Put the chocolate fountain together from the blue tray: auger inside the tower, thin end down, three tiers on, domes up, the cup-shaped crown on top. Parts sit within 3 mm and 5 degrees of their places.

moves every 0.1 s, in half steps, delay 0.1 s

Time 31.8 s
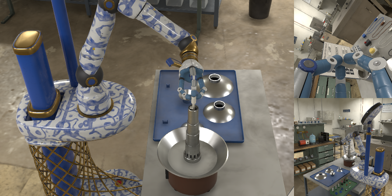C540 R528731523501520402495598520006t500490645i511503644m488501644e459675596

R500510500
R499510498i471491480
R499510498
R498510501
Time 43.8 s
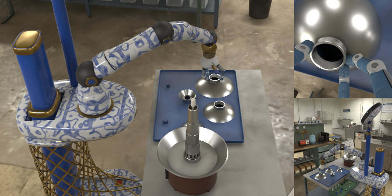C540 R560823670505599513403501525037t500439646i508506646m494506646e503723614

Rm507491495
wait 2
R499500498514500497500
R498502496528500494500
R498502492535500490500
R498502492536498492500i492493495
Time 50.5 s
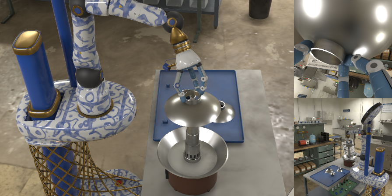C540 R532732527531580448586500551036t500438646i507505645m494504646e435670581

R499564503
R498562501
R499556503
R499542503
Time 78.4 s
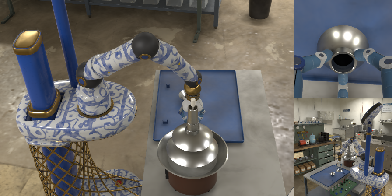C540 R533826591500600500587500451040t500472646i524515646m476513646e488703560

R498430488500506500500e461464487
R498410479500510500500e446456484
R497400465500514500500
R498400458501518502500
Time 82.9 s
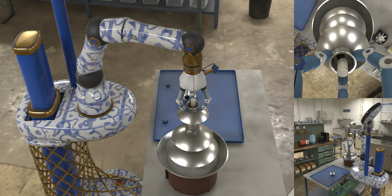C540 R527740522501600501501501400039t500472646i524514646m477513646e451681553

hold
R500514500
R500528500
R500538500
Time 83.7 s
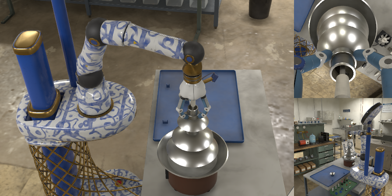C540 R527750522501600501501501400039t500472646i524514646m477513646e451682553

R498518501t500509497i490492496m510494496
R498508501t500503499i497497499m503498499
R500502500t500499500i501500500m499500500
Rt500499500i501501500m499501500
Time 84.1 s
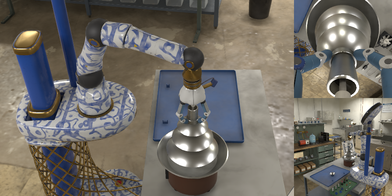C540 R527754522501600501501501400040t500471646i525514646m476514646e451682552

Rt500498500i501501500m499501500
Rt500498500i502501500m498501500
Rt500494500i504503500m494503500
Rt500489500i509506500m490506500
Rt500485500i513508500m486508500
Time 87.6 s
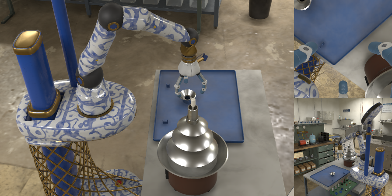C540 R529781596500600500517500401094t500445647i548527647m452528646e462679571

R503564589500494500500
R503566589502494499500
R504566591502494499500
R503564589502494499500
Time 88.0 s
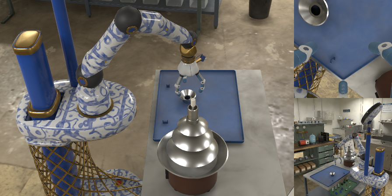C540 R530795615500600500521500402094t500445647i548527647m452528646e476685576

R503564589499494498500e558544548
R503562585501494497500
R502560576502494499500
R503550555
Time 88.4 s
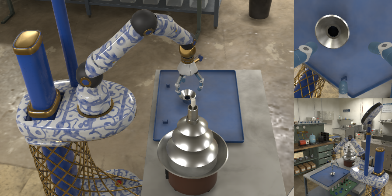C540 R530808634500600499525500403094t500445647i548527647m452528646e488695586

R502538533
R500520513
hold
R500500500
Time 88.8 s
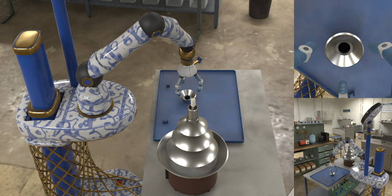C540 R530817642500600500527500404094t500445647i548527647m452528646e494701593

hold
R500502500
R501512497
R501526497500498500500
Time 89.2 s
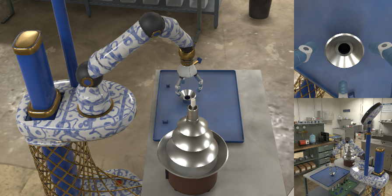C540 R530818642500600500527500404094t500445647i548527647m452528646e494701593

R501536497
R501542497
R499540498499500498500
R500538500e515524508
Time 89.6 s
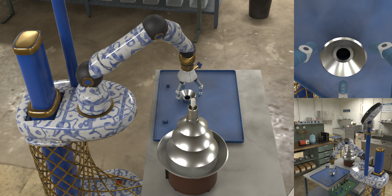C540 R531825641500600500528500404094t500445647i548527647m452528646e497704594

R500532500
R500528500
R500516500
hold
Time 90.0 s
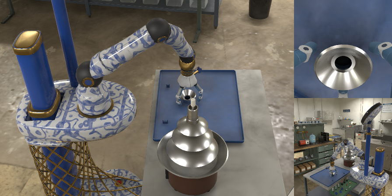C540 R531832642500600500528500404094t500445647i548527647m452528646e499709596

hold
Rt500503500i498499500m503498500
Rt500509500i493496500m508495500
Rt500512500i490494500m511494500
Rt500512500i490494500m511494500
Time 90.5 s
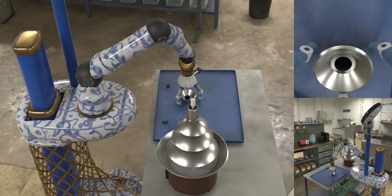C540 R531832641501600500528500404088t500448647i546526647m455526646e500709596

Rt500512500i490494500m510494500
Rt500512500i489494500m510494500
Rt500512500i489494500m510494500
Rt500512500i489494500m510494500
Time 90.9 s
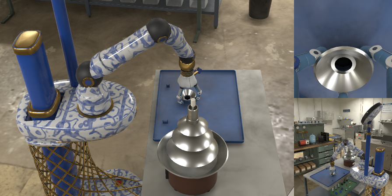C540 R531832641501600500528500404057t500464647i533519647m468518646e499709596

Rt500505500i490495500m509495500
Rt500504498i493496497m506496498
Rt500511495i485492493m514492493
Rt500517493i480488490m520489490
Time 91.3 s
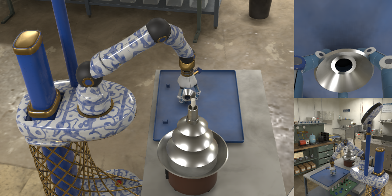C540 R531832641501600500528500404045t500470647i527515647m473515647e499709596

Ri482490492
Rt500515494
Rm517490493
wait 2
R499478498
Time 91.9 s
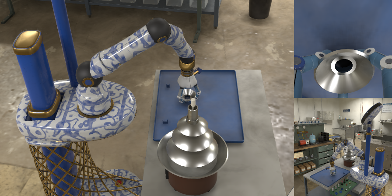C540 R531832641501600500528500404041t500472646i525514645m475514645e500709596

R499454494
R497430474
R499420453
R499414430498500501500e453444439
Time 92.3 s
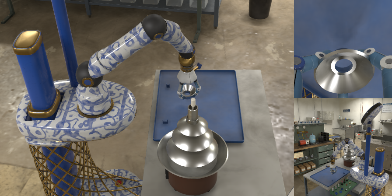C540 R530822638501600500528500404040t500472646i525514645m475514645e496703593

R497418420
R496420413
R497422415498502501500
R497422415496502502500
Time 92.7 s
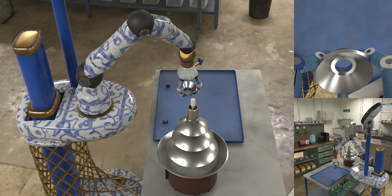C540 R530805621501600499528499404040t500472646i525514645m475514645e484691581

R498420412496500502500e435462460
R499422414e435466464
R499422414498500501500e437468475
R497422415e437470484
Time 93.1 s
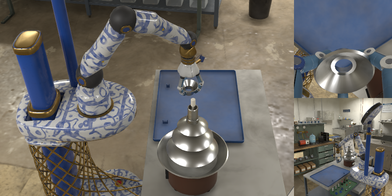C540 R530788603501600498528497404040t500472646i525514645m475514645e470682573

R496420413496500502500e439474492
R498420412e444478496
R498420412i484489493e450482500
R498420412497502499500e457484500
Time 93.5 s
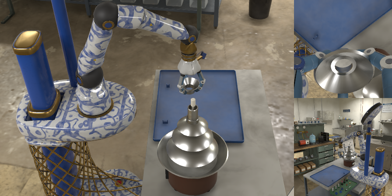C540 R529772585501600496528496404040t500472646i525514645m475514645e457677571

R498420412
R498420412
R498422412496500502500
R498420412
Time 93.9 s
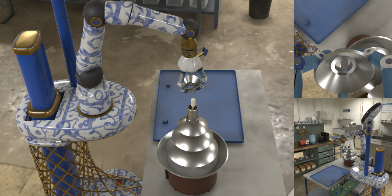C540 R529755567502600495527495404040t500472646i525514645m475514645e449674571

R496422413
R496422413497500499500
R498422412
R498420412496500500500e511514462
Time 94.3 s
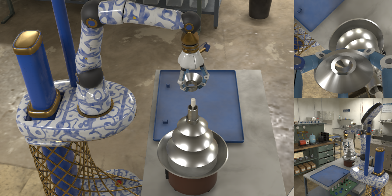C540 R528738550502600494527494404040t500472646i525514645m475514645e447674569

R497426411
R497444406
R498468408
R500498429496502502500
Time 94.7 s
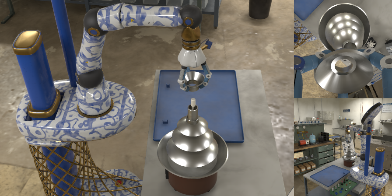C540 R527725531503600493527493404040t500472646i525514645m476514645e449677561

R500520459
R499518485497500499500
hold
R500500500
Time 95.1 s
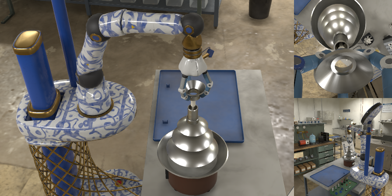C540 R527727523502600492527492404040t500472646i525514645m476514645e451680556

hold
hold
hold
R498514501498500501500
R498532501
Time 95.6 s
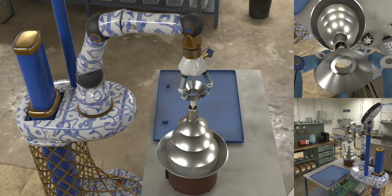C540 R527727523502600492527491404040t500472646i525514645m476514645e451680557

R498542501498500501500
R497542499
R500540500t500515494m516489493
R500534500e493502492
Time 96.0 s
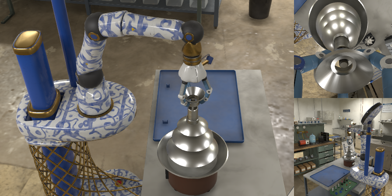C540 R527735523501600490527490404040t500472646i525514645m476514645e450679557

R500526500
R500518500
R498516501
R500514500
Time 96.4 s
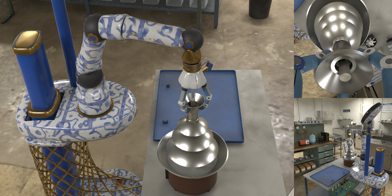C540 R527741523502600490527490404040t500472646i525514645m475514645e449679556

hold
R500502500
hold
hold
Rt500508497i492495497m508494497
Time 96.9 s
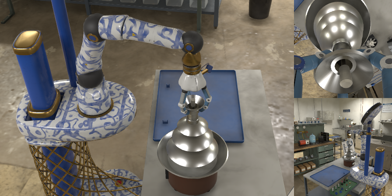C540 R527743523502600490527490404042t500471646i526515645m475514645e449679556

Rt500500501i499500500m501500500
Rt500499500i501500500m499500500
Rt500499500i501500500m499501500
Rt500498499i501501500m499501500
Rt500498500i502501500m498501500
Rt500490500i508505500m492505500
Rt500486501i513508501m487508501
Rt500482501i515509501m484509501
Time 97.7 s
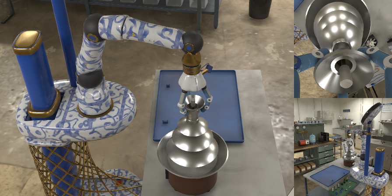C540 R527743523502600490527490404057t500463646i532518646m469518646e449679556

Rt500484500i514508500m486508500
Ri509505500m491505500
hold
hold
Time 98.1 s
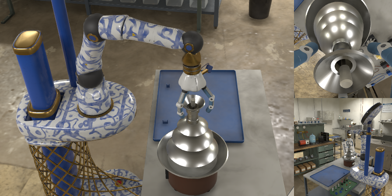C540 R527743523502600490527490404092t500445646i547527646m453527646e449679556

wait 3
R500480500
R500456500
R500428500
R495412503
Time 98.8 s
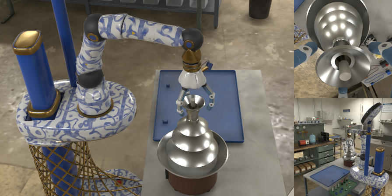C540 R527739523502600490527490404094t500445646i548527647m452527646e449679557

R471418518
R444434535
R422454549
R410468556
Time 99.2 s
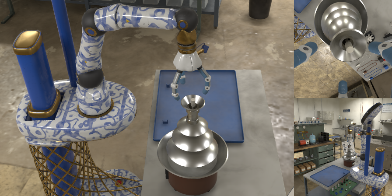C540 R521723526502599490527490404094t500445646i548527647m452527646e446676563

R411476555
R415478553
R435484540
R453488527
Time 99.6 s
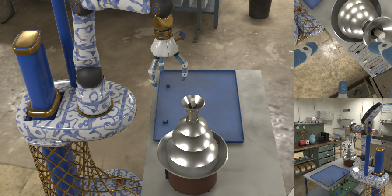C540 R503717537502599490527489404094t500445646i548527647m452527646e435669587

R475494513
Re502502517
hold
hold
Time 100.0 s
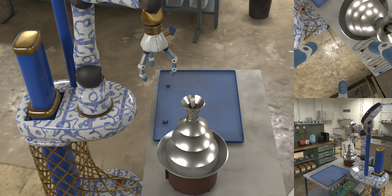C540 R497715541502599490527490404094t500445646i548527647m452527646e434669597

hold
hold
hold
R500500500
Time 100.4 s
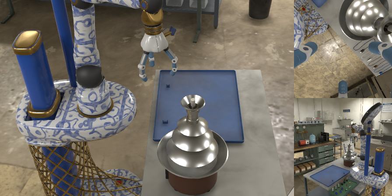C540 R497715541501600490527490404094t500445646i548527647m452527646e434669596

hold
hold
hold
hold
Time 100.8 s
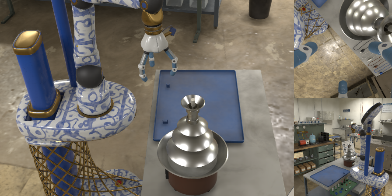C540 R497716541501600490527490404094t500445646i548527647m452527646e434669596

hold
hold
hold
hold
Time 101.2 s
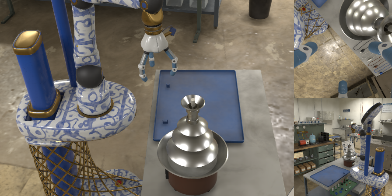C540 R497716541501600490527490404094t500445646i548527647m452527646e434669596

done
